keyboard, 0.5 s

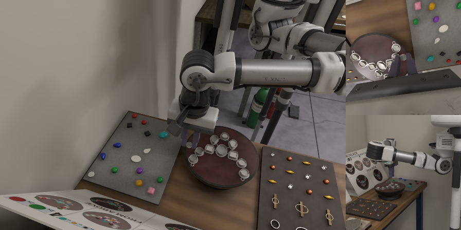R 48 471 370, -1 100 0, -95 -1 31, 17. Camera 590, 1 71 71, 100 -1 0

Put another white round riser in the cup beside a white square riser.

> d24 f16 w2 q7 x3
